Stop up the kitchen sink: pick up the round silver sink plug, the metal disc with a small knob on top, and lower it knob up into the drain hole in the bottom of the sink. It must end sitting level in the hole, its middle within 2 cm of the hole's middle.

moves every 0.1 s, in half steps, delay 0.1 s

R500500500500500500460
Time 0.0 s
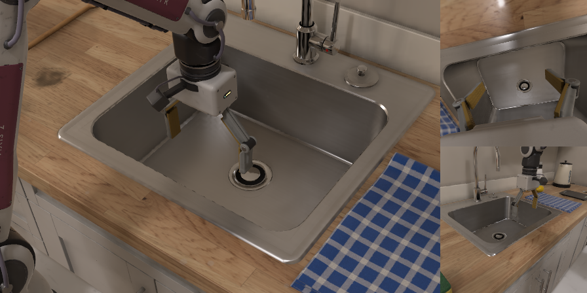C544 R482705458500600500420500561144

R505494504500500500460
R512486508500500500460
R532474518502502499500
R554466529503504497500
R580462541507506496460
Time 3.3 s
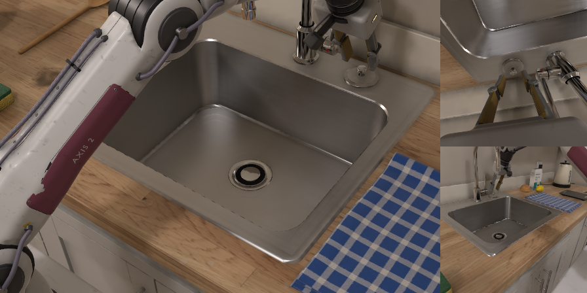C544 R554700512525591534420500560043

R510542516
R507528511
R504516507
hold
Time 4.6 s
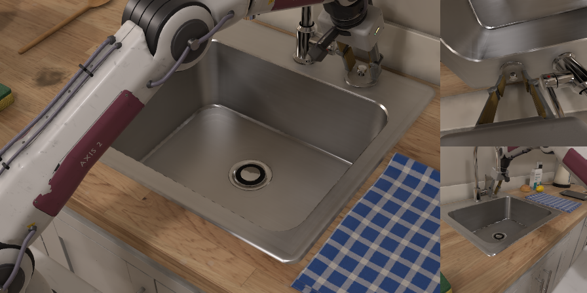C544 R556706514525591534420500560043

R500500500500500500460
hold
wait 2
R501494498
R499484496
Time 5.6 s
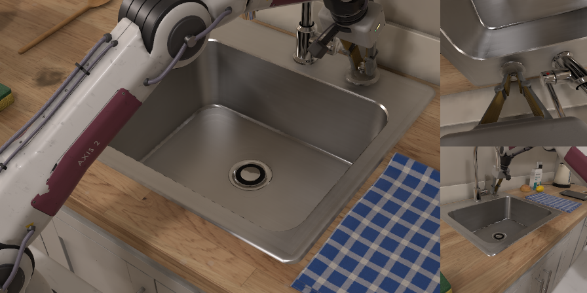C544 R556701510526591534421500561018

R464488397500518500500
R443506404498518501500
R423518414498516501500
R403534433498512501500
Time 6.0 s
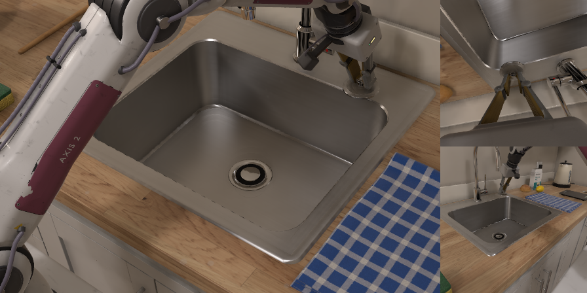C544 R550699494529590531427500569018

R389544452499508502500
R381556471
R381562487
R382570502
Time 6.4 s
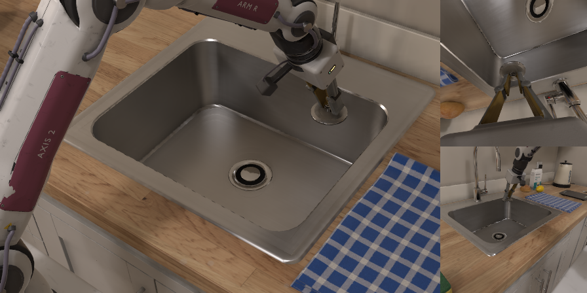C544 R532707486531590530431500572018

R388576512498496501500
R394582518500492500500
R401590523500488500500
R411600526499486502500
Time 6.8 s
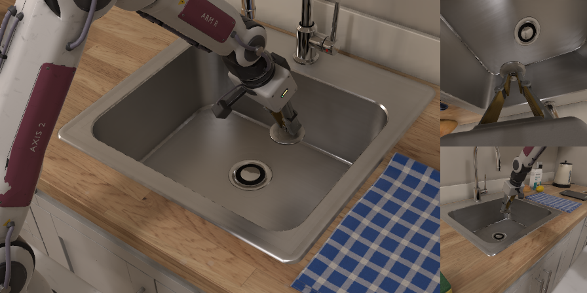C544 R514720488530591530429500570018

R423606527499486502500
R441604522499488502500
R460596515500492500500
R474578511
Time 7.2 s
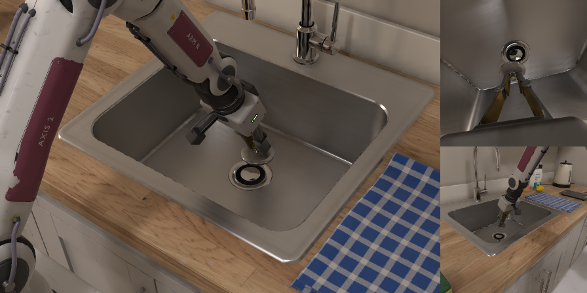C544 R502737492527591532424500565018

R486558506
R493536504500498500500
R498520501
R499510502
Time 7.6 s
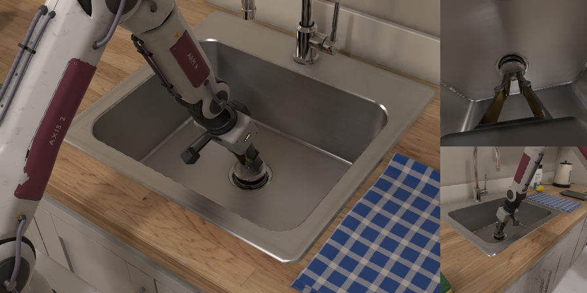C544 R499746493527591532423500564018

hold
hold
hold
hold
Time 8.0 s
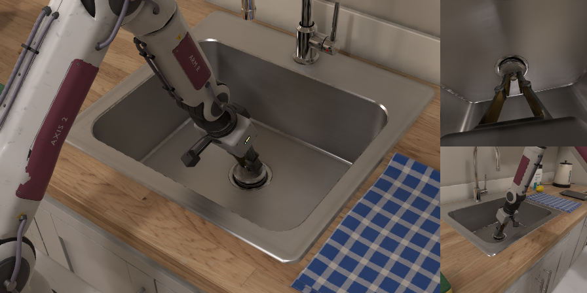C544 R499747493527591532423500564018

R501504498
R502508499
R502510499
R502510501
R502510501
